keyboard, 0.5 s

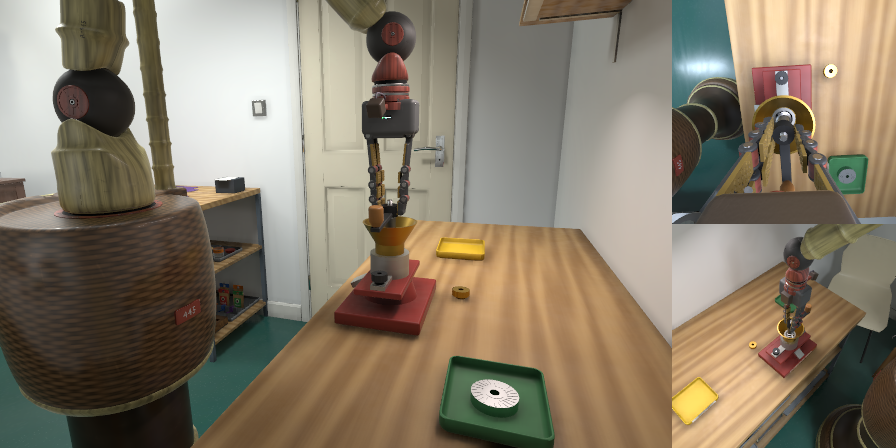R 94 142 744, 0 100 -1, 93 0 -36, 28. Base. Camera 346, -1 23 97, 100 3 0

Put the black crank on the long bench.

> d7 r53 s3 x8
